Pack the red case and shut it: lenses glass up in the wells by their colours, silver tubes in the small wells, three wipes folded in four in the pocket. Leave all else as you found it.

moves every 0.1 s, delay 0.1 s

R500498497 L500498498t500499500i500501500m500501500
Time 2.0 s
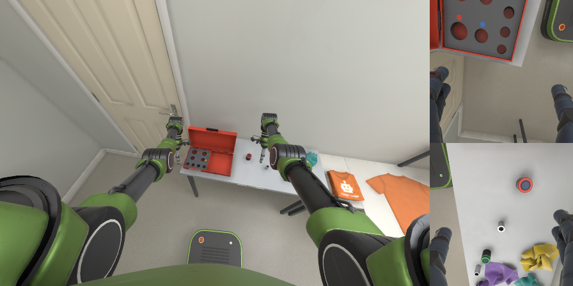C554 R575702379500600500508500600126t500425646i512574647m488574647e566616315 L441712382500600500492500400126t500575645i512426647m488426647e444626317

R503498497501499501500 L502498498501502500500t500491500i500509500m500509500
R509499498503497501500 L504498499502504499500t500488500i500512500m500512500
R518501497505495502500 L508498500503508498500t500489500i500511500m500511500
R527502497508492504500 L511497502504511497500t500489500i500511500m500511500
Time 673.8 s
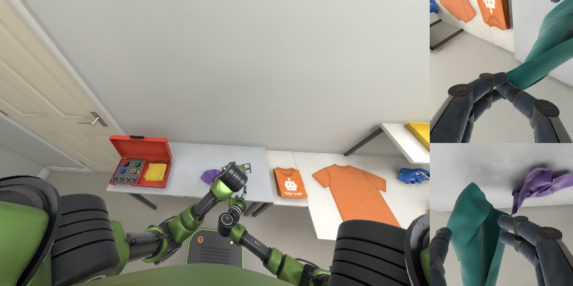C554 R526709321495550586400500494062t500425645i512504644m488504644e577654222 L539662331566559547426560529000t500502645i512500646m488498647e453658255

R502497509
R502497511501501500500
R502497512501501500500
R503496512500502500500
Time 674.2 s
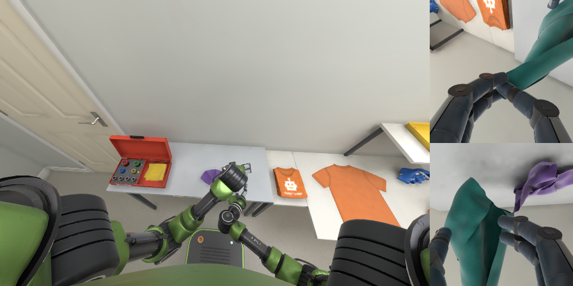C554 R527709324496550587400500495062t500425645i512504644m488504644e574655222 L539662331566559547426560529000t500502645i512500646m488498647e453658256

R503496512
R504497512
R504499511500501500500
R505502511
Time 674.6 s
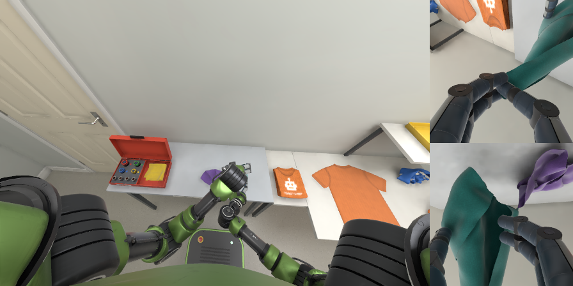C554 R529708329497550586400500497062t500425645i512504644m488504644e571655222 L539662331566559547426560529000t500502645i512500646m488498647e453658255

R506504510
R506504508
R505503506
R504502505
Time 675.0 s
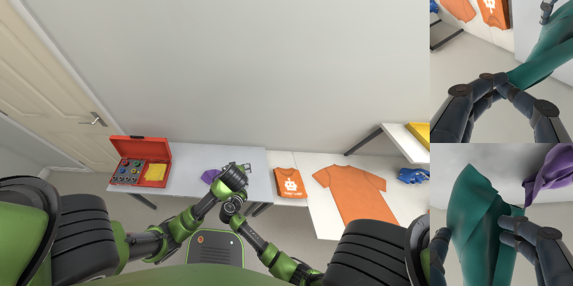C554 R531709333498550586400500497062t500425645i512504644m488504644e569656222 L539662331566559547426560529000t500502645i512500646m488498647e453658255

R503502503
hold
R500500500
hold
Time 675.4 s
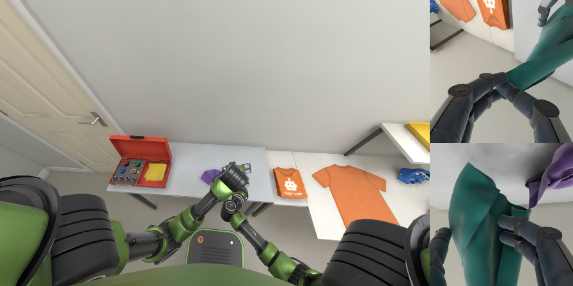C554 R532710334498550586400500497062t500425645i512504644m488504644e569656222 L539662331566559547426560529000t500502645i512500646m488498647e453658255

hold
hold
hold
R501501499
R502504499 L500499499
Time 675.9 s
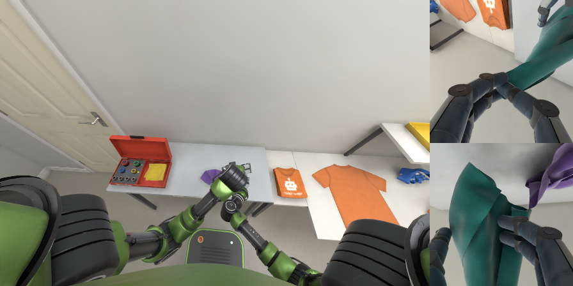C554 R532710334498550586400500497062t500425645i512504644m488504644e569656222 L539662331566559547426560529000t500502645i512500646m488498647e453658255

R504507499
R506509500
R507510500
R508512499
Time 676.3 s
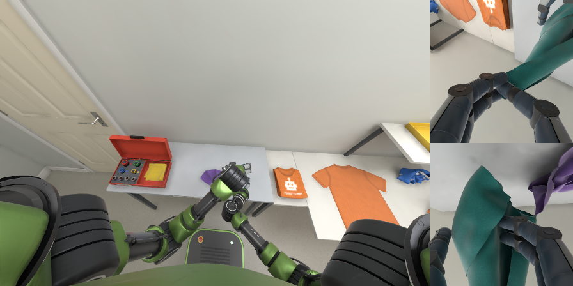C554 R534712334498550586400500497062t500425645i512504644m488504644e568656222 L539662331566559547426560529000t500502645i512500646m488498647e453658256

R509512497
R510512495 L500498499
R509511492 L500497500
R509510490 L500496500
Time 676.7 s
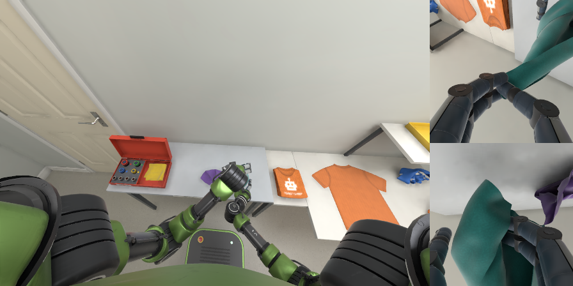C554 R537717333498550586400500497062t500425645i512504644m488504644e568656221 L540662331566559547426560529000t500502645i512500646m488498647e453658256

R499499499 L499499499
R496495503
L499501498
hold
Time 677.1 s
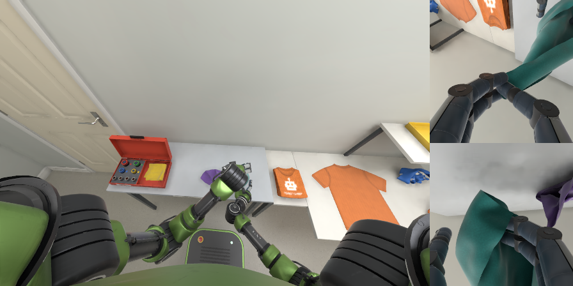C554 R537717333498550586400500497062t500425645i512504644m488504644e568656220 L539661331566559547426560529000t500502645i512500646m488498647e453658256

hold
hold
hold
hold
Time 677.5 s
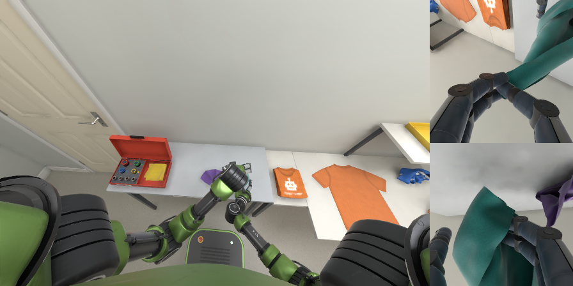C554 R538717333498550586400500497062t500425645i512504644m488504644e568656220 L540661331566559547426560529000t500502645i512500646m488498647e453658256

hold
hold
hold
hold
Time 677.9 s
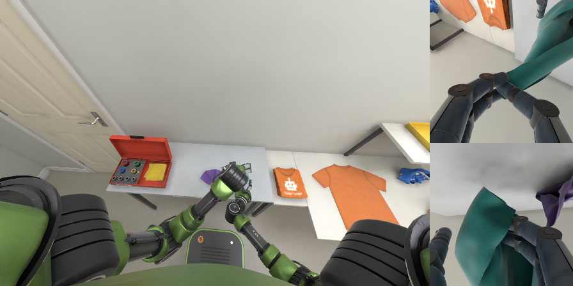C554 R537717333498550586400500497062t500425645i512504644m488504644e568656220 L539661331566559547426560529000t500502645i512500646m488498647e453658256

hold
hold
hold
hold
hold
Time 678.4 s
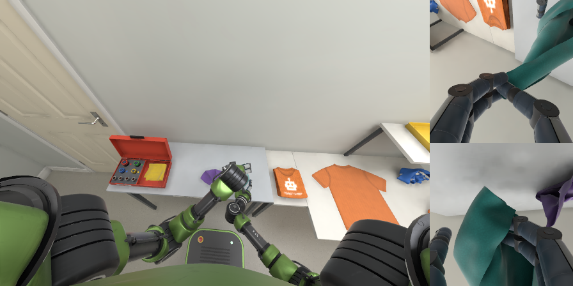C554 R537717333498550586400500497062t500425645i512504644m488504644e568656220 L539661331566559547426560529000t500502645i512500646m488498647e453658256

hold
hold
hold
hold
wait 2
